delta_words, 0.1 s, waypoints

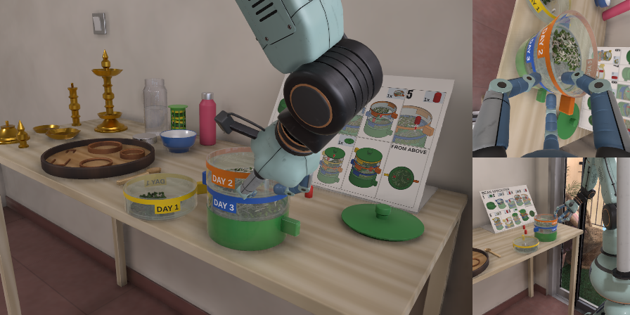R 48 213 564, -19 67 71, 74 -38 56, 36, tips 0 -26 147, 23 13 147, -22 13 146. Base. Camera 341, 1 30 96, 100 -2 0

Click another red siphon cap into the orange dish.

R up 4 close 1t500501500i500500500m499500501 B499500500
